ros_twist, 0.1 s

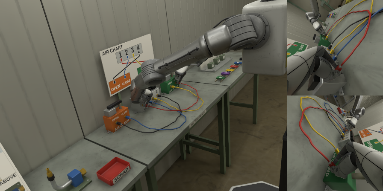R 769 -337 60, 41 4 -91, -2 100 4, 1, tips 17 38 133, 17 62 135, 7 49 68, -11 47 60. L 763 86 61, 41 -3 -91, -2 100 -4, 1, tips 17 -39 134, 17 -63 135, 7 -49 68, -11 -46 60. Base. Camera -227 1085 720, 65 -65 -39, -75 -64 -16

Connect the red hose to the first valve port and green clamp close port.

right_twist: {linear: {x: 0.000, y: 0.000, z: 0.000}, angular: {x: 0.00, y: 0.00, z: 0.00}}
right_gripper: {position: 0.000}
right_thumb: {thumb_x: 0.000, thumb_y: 0.000, thumb_z: 0.000}
right_index: {index_x: 0.000, index_y: 0.000, index_z: 0.000}
right_middle: {middle_x: 0.000, middle_y: 0.000, middle_z: 0.000}
right_ring: {ring_x: 0.000, ring_y: 0.000, ring_z: 0.000}
left_twist: {linear: {x: 0.000, y: 0.000, z: 0.000}, angular: {x: 0.00, y: 0.00, z: 0.00}}
left_gripper: {position: 0.000}
left_thumb: {thumb_x: 0.000, thumb_y: 0.000, thumb_z: 0.000}
left_index: {index_x: 0.000, index_y: 0.000, index_z: 0.000}
left_middle: {middle_x: 0.000, middle_y: 0.000, middle_z: 0.000}
left_ring: {ring_x: 0.000, ring_y: 0.000, ring_z: 0.000}
cmd_vel: {linear: {x: 0.000, y: 0.000}, angular: {z: 0.00}}
